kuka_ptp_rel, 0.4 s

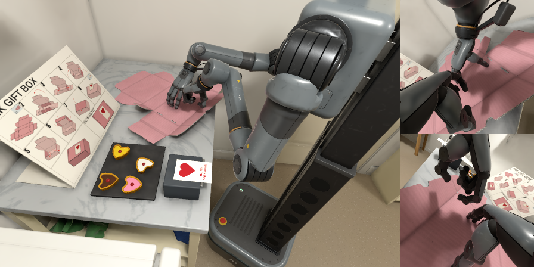R joints 23 14 -29 88 54 -74 -55, 526 -16 15, 4 4 -100, 4 100 4, 96, tips 17 -14 121, 29 107 123, 6 109 124, -18 106 121. L joints 0 13 -47 116 -14 -84 47, 427 31 60, -9 0 -100, -100 3 9, 19, tips 18 -25 103, 27 -77 109, 6 -44 75, -13 -40 67. Torso joints 735. Base. Camera 32 660 646, 35 -61 -71, -83 -55 6

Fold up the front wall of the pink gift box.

R: PTP_REL {A1 0.16, A2 0.03, A3 0.09, A4 0.02, A5 0.12, A6 -0.16, A7 0.07}
R: GRIP(89.9)
R: SET_thumb({thumb_x -0.4, thumb_y 0.0, thumb_z 0.2})
R: SET_middle({middle_x 0.0, middle_y -1.1, middle_z -0.7})
L: PTP_REL {A1 -9.66, A2 8.86, A3 -3.14, A4 9.60, A5 -12.81, A6 10.50, A7 4.88}
L: GRIP(27.7)
L: SET_thumb({thumb_x -1.0, thumb_y 6.5, thumb_z 4.7})
